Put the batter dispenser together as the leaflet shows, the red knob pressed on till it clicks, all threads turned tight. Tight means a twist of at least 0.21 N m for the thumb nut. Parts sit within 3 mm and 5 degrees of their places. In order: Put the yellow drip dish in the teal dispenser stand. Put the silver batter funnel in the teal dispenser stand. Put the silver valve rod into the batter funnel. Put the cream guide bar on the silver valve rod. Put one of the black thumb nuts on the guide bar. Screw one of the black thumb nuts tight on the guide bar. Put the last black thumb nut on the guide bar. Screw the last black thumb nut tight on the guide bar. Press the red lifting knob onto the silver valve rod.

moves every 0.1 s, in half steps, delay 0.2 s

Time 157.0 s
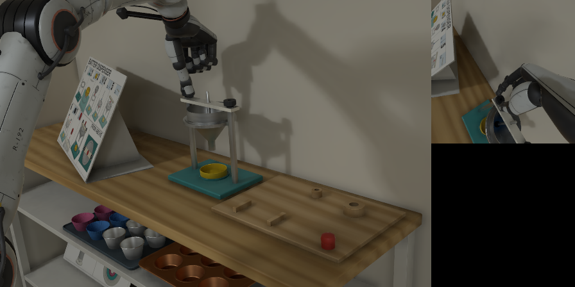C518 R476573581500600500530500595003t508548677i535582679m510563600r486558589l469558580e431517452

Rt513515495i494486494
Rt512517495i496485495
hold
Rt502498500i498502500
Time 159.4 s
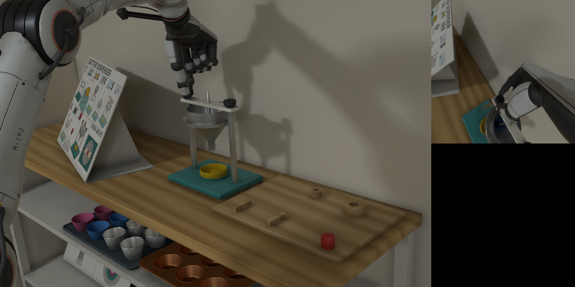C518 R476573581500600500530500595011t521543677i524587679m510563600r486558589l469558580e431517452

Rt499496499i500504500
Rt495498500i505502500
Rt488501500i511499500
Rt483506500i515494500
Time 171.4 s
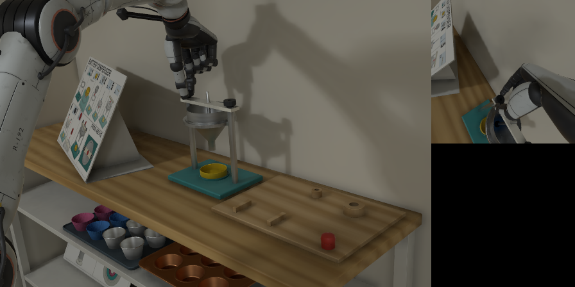C518 R476573581500600500530500595015t521540677i522591678m510563600r486558589l469558580e431517452

Rt484509500i516492500
Rt490510499i509491499
Rt500511499i500490498
Rt509513499i494487497
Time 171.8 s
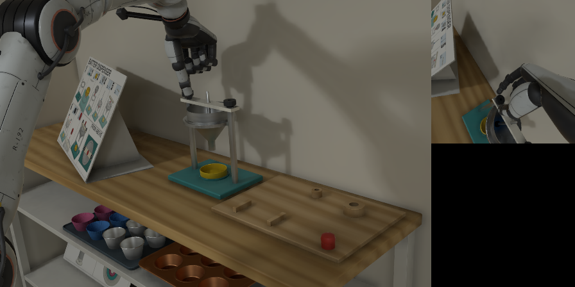C518 R476573581500600500530500595007t504545677i540585679m510563600r486558589l469558580e431517452

Rt512514498i492485496
Rt513509499i494489496
Rt514509499i494490496
Rt514510498i494490495
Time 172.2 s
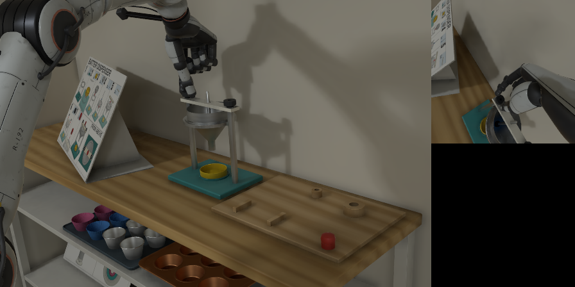C518 R476573581500600500530500595000t504551677i537579679m510563600r486558589l469558580e431517452

Rt514511497i493489495
Rt514512496i493488494
Rt514513496i493487495
Rt514515496i494486495
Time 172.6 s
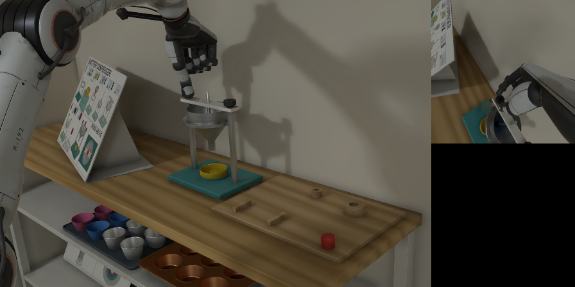C518 R476573581500600500530500595005t510547677i532584679m510563600r486558589l469558580e431517452

R498498497t513516495i496485495
hold
Rt503499499i498501499
Rt501496500i499504500
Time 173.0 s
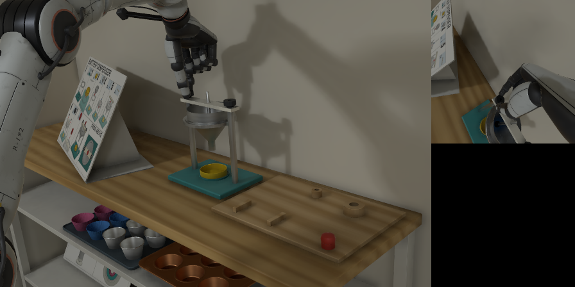C518 R476573581500600500530500595010t520543678i523587679m510563600r486558589l469558580e431517452

Rt500496500i500504500
Rt494498500i506502500
Rt487502500i512498500
Rt483507500i516494500
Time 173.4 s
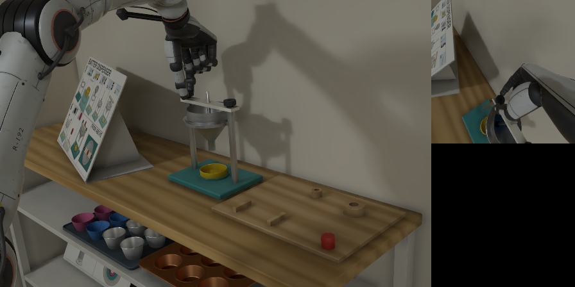C518 R476573581500600500530500595016t521540677i523591678m510563600r486558589l469558580e431517452

Rt487509500i513492500
Rt496511499i504491499
Rt506513498i496487497
Rt511515498i492485496
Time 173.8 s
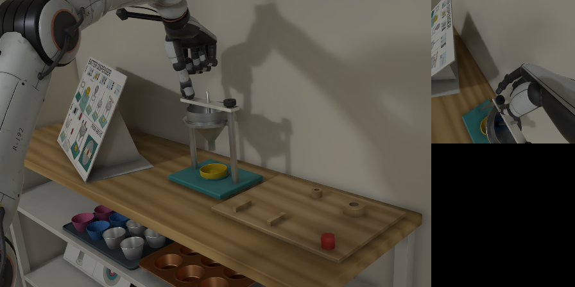C518 R476573581500600500530500595008t503545677i540585679m510563600r486558589l469558580e431517452

Rt514510500i494489497
Rt514509499i494489496
Rt514510498i494490495
Rt515511497i494489495
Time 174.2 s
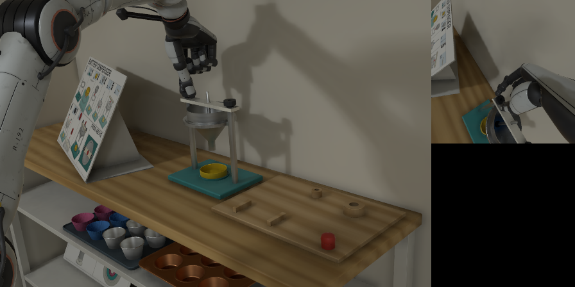C518 R476573581500600500530500595000t505550677i537580679m510563600r486558589l469558580e431517452

Rt515512497i493489495
Rt516513496i493488495
Rt516514496i493487495
Rt515516495i495485494
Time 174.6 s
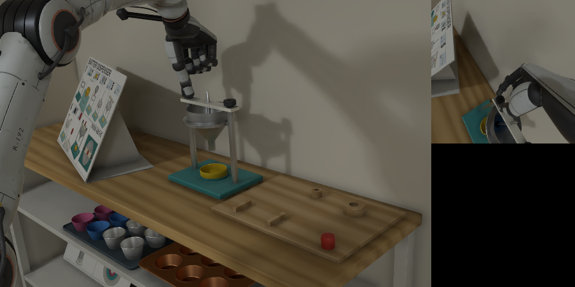C518 R476573581500600500530500595006t510546677i532585679m510563600r486558589l469558580e431517452

Ri497484495
Rt503501499i496500499
Rt500498499i498503499
Rt499496499i499504499
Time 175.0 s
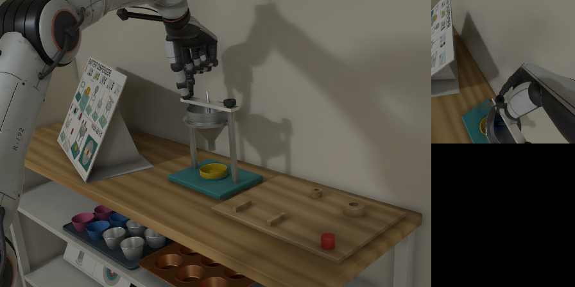C518 R476573581500600500530500595011t522543677i523588679m510563600r486558589l469558580e431517452

Rt497498500i504502500
Rt490501500i510499500
Rt484506500i515495500
Rt484509500i515492500
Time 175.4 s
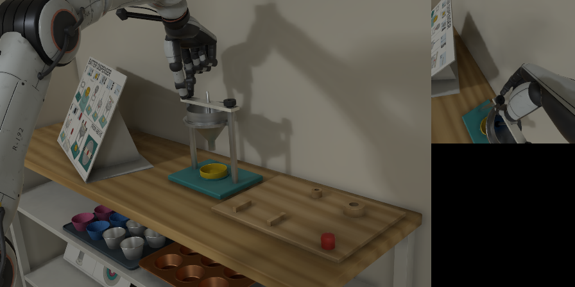C518 R476573581500600500530500595016t519539677i524591678m510563600r486558589l469558580e431517452

Rt492509500i508492500
Rt502511499i499489498
Rt510514498i493486496
Rt512515498i493486496
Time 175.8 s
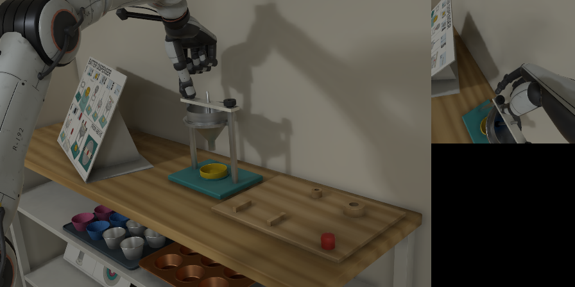C518 R476573581500600500530500595002t502549677i541582678m510563600r486558589l469558580e431517452

Rt514509499i495490497
Rt514509499i494490496
Rt514510498i493490496
Rt514511497i493489495
